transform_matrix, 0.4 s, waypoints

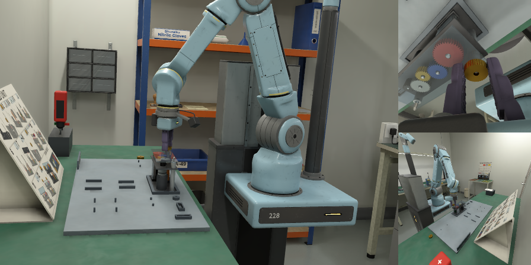R 23 -338 114, 0 -1 -100, -87 49 0, 23. Base. Camera 1245 -527 383, -96 23 -18, 22 97 6
matrix: -0.495 -0.869 -0.003 0.023 -0.869 0.495 -0.006 -0.338 0.006 0.000 -1.000 0.114; gripper: 0.023
base: 0.000 0.000 0.000

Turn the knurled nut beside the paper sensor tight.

matrix: -0.983 -0.185 0.001 0.017 -0.185 0.983 0.004 -0.343 -0.002 0.003 -1.000 0.113; gripper: 0.000
